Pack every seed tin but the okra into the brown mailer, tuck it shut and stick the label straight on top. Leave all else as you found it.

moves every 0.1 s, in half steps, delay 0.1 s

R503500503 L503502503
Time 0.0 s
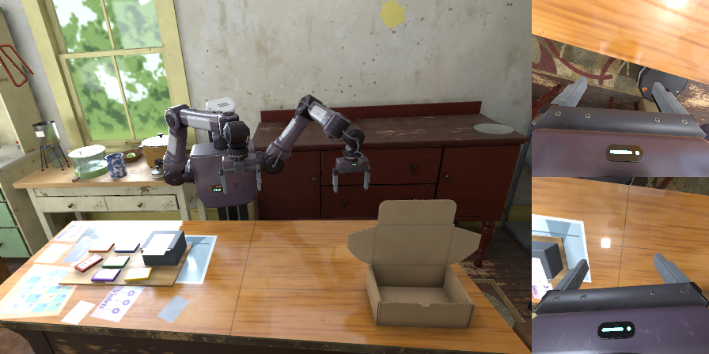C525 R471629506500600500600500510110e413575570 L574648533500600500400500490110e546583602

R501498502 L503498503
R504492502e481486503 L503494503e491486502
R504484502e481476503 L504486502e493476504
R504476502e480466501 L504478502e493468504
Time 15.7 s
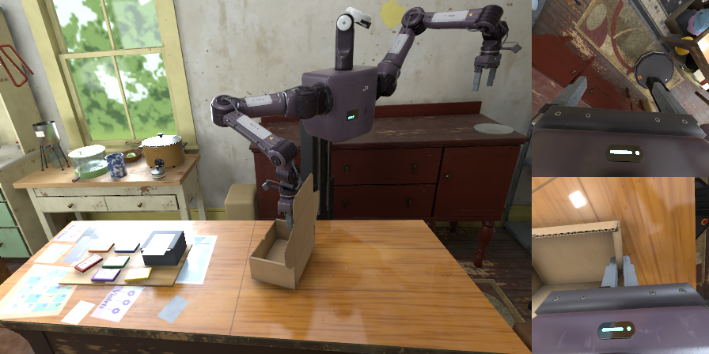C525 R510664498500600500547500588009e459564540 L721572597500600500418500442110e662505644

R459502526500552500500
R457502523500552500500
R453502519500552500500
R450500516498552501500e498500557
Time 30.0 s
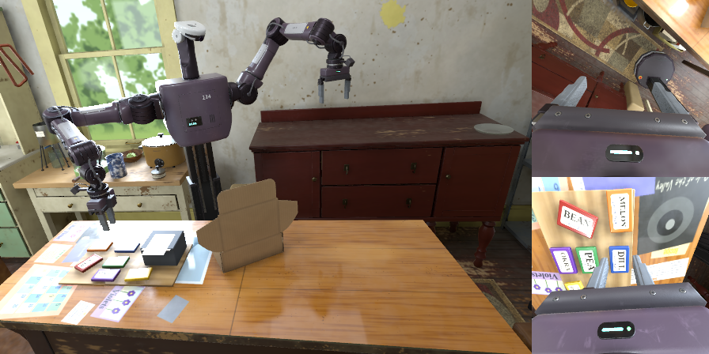C525 R346656501500600500502500600025e303564555 L566572587500600501408501460110e519506645

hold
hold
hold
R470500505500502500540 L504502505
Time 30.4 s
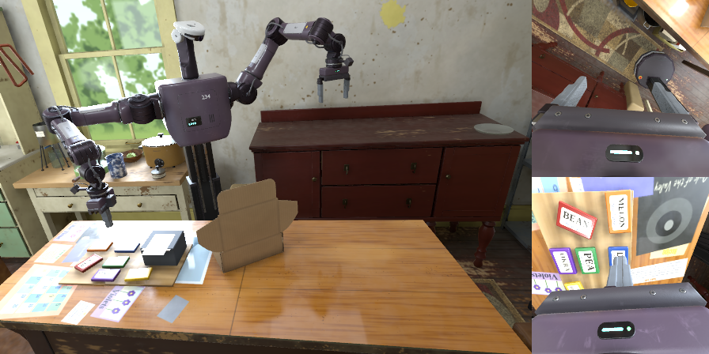C525 R346656502500600500502500600000e303564555 L566572588500600501408501460110e519506644

R436500507500502500540
R421498512500502500540
R430498510500502500540
R458500506500502500540
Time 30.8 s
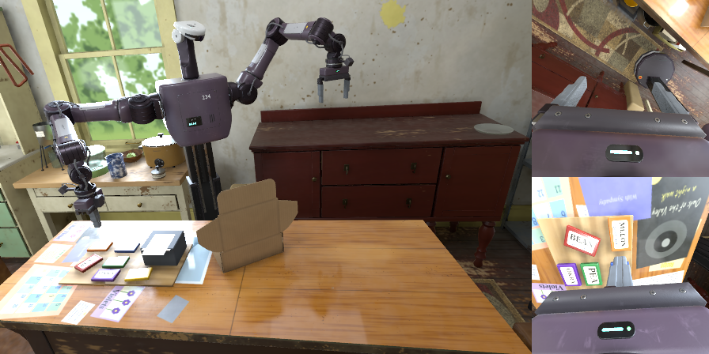C525 R332655503500600500504500600003e301561562 L566572588500600500408501460110e518506645

R490500503500500500540
R504500502500500500540
R507500502500500500527
hold
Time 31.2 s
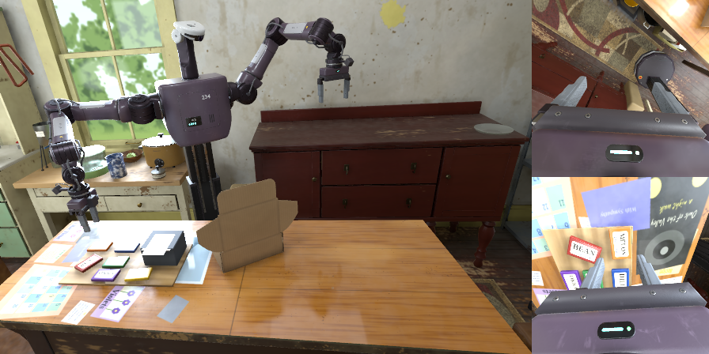C525 R329656503500600500504500600061e300559565 L566572588500600501408501460110e519506645

hold
hold
hold
hold
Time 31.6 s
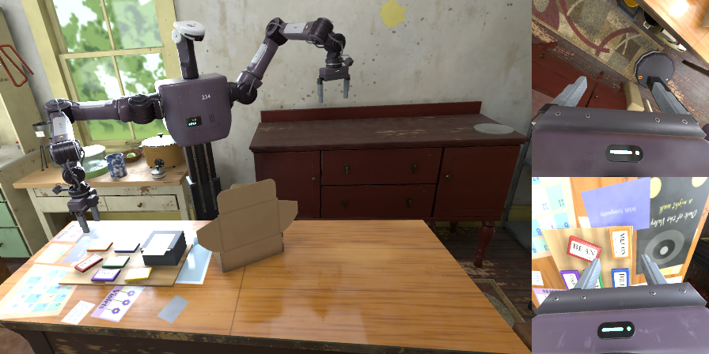C525 R329655503500600500504500600066e300559565 L566572588501600500408501460110e518506645

hold
hold
hold
R505500503
hold
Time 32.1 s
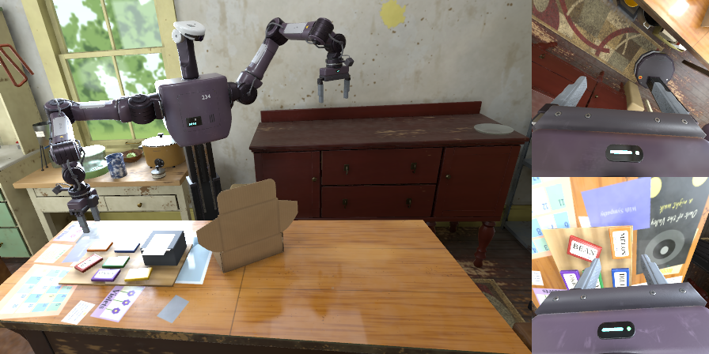C525 R329656503500600500504500600066e300559565 L566572588500600500408501460110e518506645

hold
R503500503
hold
R501520504
R501552504
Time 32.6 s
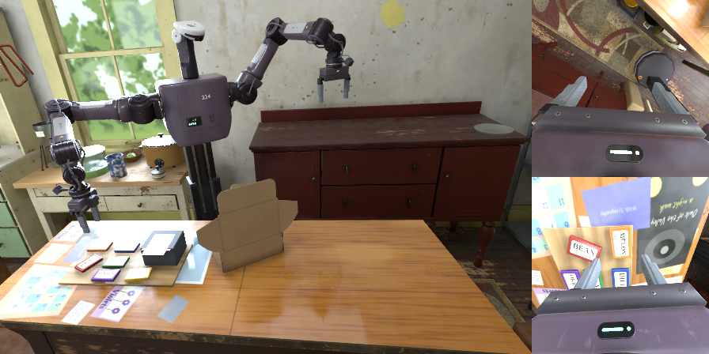C525 R329656503500600500504500600066e300559565 L566572588500600500408501460110e518506645

R501576504500502503500
R500582503 L503502500
R500574503
R501560504
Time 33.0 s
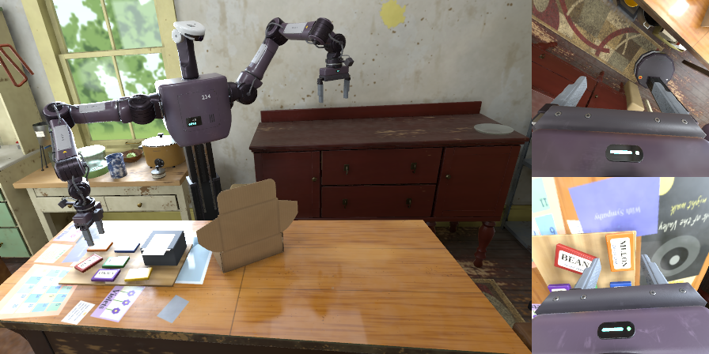C525 R328674503499600500505500600066e302562558 L566572588500600501408501460110e519506645

R504540505
R502520506
hold
R503500503
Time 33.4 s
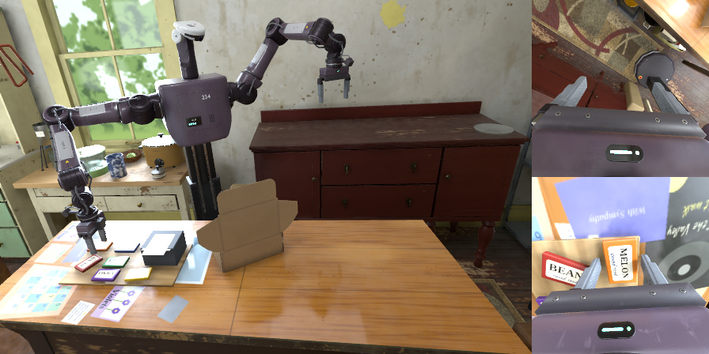C525 R328680503499600500505500600066e303564556 L566572588500600500408501460110e519506645

R504500502500500500460
R503500503500500500460
R503500503500500500460
hold
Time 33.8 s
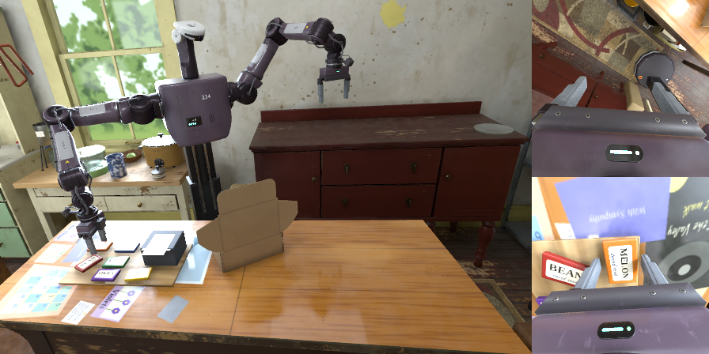C525 R328680503499600500505500600065e303564556 L566572588500600501408501460110e519506645

R504500505500500500460
R503500503500500500490
R503500503500500500490
R503500503500500500490
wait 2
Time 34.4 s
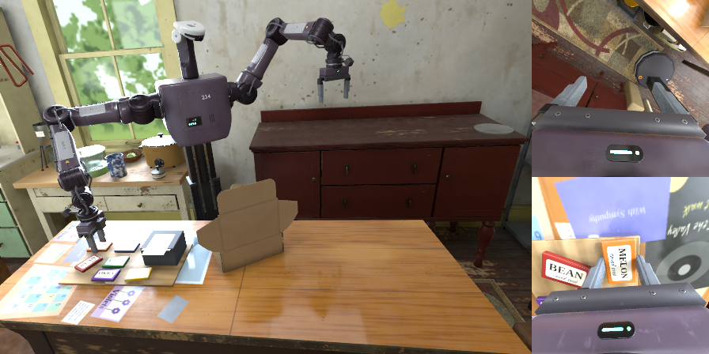C525 R329680503499600500505500600051e303564556 L566572588500600500408501460110e519506645

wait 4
R501500504
hold
R501500504
hold
hold
R503456503
R505412503
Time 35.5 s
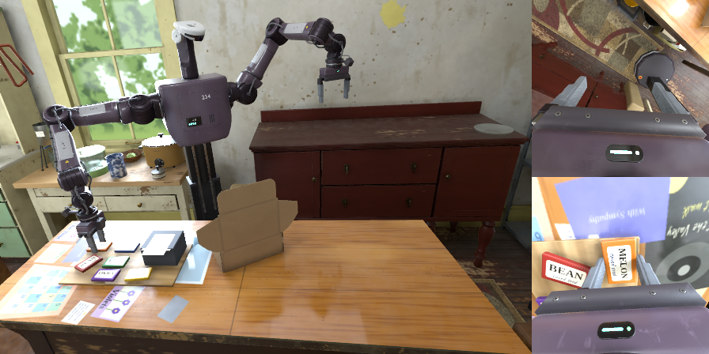C525 R328679503499600500504500600051e302563558 L566572588500600501408501460110e519506645

R514402504
R528416505e496498514
R551440502502498499500e502512493
R574464498502492499500
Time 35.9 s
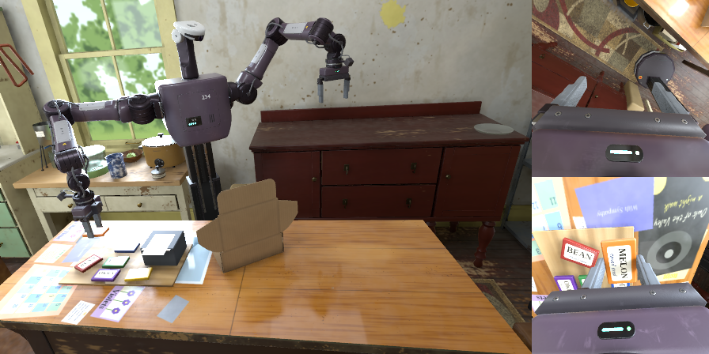C525 R331661503499600499505501600051e300560563 L566572588500600500408501460110e519506645

R594484497500490500500
R605496498500490500500
R608500498500490500500
R609502499500490500500
